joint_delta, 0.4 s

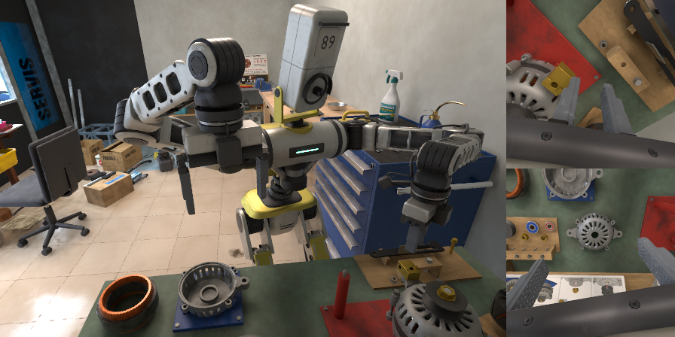R joints 144 52 -114 85 -59 113 -147, 401 -320 359, 0 0 -100, 0 100 0, 110. L joints 97 29 -83 96 -82 100 -92, 442 94 166, 0 0 -100, -35 94 0, 27. Torso joints 334. Base. Camera 786 -406 594, -86 30 -42, 34 94 -3

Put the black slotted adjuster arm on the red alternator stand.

R500501500501500499501500 L468659476680484460866494 B500500500
